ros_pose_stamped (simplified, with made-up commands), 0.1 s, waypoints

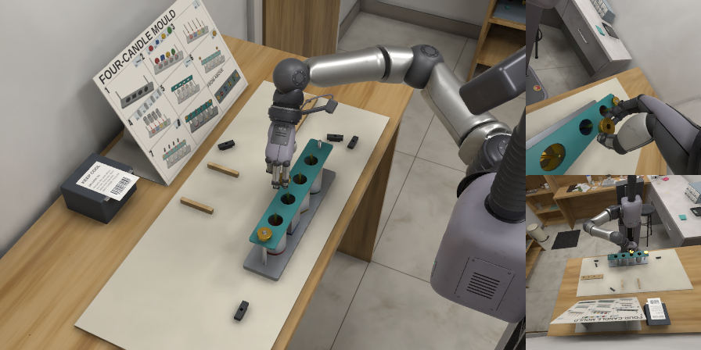R 452 -51 164, 0 0 -100, -20 98 0, 22, tips 12 22 104, 20 56 106, 5 56 105, -8 35 47. Base. Camera 123 739 1063, 30 -63 -72, -90 -43 0
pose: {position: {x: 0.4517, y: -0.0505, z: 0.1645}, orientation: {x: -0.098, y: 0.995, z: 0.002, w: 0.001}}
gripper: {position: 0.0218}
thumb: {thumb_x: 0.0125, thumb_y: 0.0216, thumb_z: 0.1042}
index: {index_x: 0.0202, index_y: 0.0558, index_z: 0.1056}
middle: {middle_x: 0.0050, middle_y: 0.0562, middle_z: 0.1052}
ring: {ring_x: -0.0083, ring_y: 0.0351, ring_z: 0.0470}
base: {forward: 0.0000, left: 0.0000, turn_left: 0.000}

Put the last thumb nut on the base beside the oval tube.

pose: {position: {x: 0.4431, y: -0.1806, z: 0.1632}, orientation: {x: -0.284, y: 0.959, z: 0.000, w: 0.001}}
gripper: {position: 0.0080}
thumb: {thumb_x: 0.0154, thumb_y: 0.0455, thumb_z: 0.0948}
index: {index_x: 0.0184, index_y: 0.0418, index_z: 0.1004}
middle: {middle_x: 0.0044, middle_y: 0.0450, middle_z: 0.1003}
ring: {ring_x: -0.0083, ring_y: 0.0352, ring_z: 0.0469}
base: {forward: 0.0001, left: 0.0000, turn_left: 0.000}
